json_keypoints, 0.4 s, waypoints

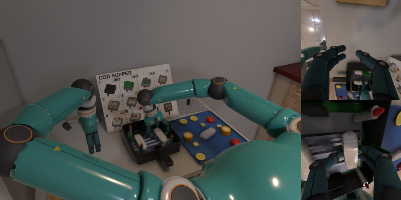R 533 -21 41, -3 -31 -95, -6 -95 31, 36, tips 0 -27 145, 12 26 146, -12 26 147. L 467 305 164, 0 -1 -100, 100 -8 0, 24, tips 0 20 145, 12 -20 147, -12 -20 146. Base. Camera -142 393 712, 75 -40 -52, -47 -88 0
{"right": {"points": [536.3, 16.8, 154.6, 535.0, 5.9, 31.8, 531.4, -47.3, 49.4], "thumb": [0.0, -27.2, 144.8], "index": [11.5, 26.0, 146.4], "middle": [-11.5, 26.0, 146.6]}, "left": {"points": [466.9, 306.0, 283.6, 488.2, 303.6, 163.5, 444.9, 307.1, 163.6], "thumb": [0.0, 20.5, 145.2], "index": [11.5, -20.3, 146.8], "middle": [-11.5, -20.0, 146.4]}, "base": [0.0, 0.0, 0.000]}

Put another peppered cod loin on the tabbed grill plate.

{"right": {"points": [535.8, 17.2, 198.5, 534.5, 6.6, 75.6, 530.9, -47.4, 93.6], "thumb": [0.0, -27.7, 144.8], "index": [11.5, 26.4, 146.2], "middle": [-11.5, 26.5, 146.3]}, "left": {"points": [466.8, 306.1, 283.9, 488.2, 303.7, 163.9, 444.7, 307.1, 164.0], "thumb": [0.0, 20.7, 145.3], "index": [11.5, -20.0, 147.0], "middle": [-11.5, -19.4, 146.4]}, "base": [0.2, -0.1, 0.000]}
